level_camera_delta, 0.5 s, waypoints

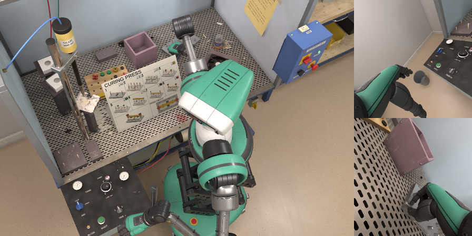R 52 1721 1481, 15 95 28, -79 -6 61, 0, tips 15 37 124, 16 57 125, 6 44 70, -10 41 62, -22 40 55. L -112 1503 396, 0 100 0, 99 0 17, 96, tips 15 12 123, 21 -106 124, 4 -106 125, -13 -107 122, -28 -104 102. Base. Camera 1758, 3 86 52, 100 -4 0

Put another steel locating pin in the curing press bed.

R497500497500499500500t501504499i501496499m500500499r500500499l500500500 L500500500 B500500500
